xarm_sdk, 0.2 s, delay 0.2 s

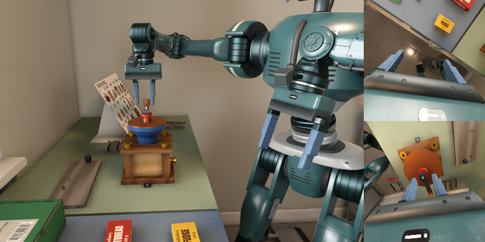R 324 -401 252, -1 -1 -100, 73 -68 0, 38. L 351 93 232, 30 -11 -95, -34 -94 0, 102. Base. Camera 845 333 444, -66 -70 -28, -73 68 0
right.set_servo_cartesian([323.9, -400.8, 252.3, 180.0, 0.5, 47.3])
right.set_gripper_position(296)
left.set_servo_cartesian([350.7, 92.6, 231.8, -179.9, -18.3, -20.1])
left.set_gripper_position(785)
base.move(0.0, 0.0, 0.0)

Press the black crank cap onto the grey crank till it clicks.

right.set_servo_cartesian([355.7, -451.8, 268.3, 180.0, 0.4, 13.5])
left.set_servo_cartesian([350.8, 92.6, 231.8, -179.9, -18.3, -20.1])
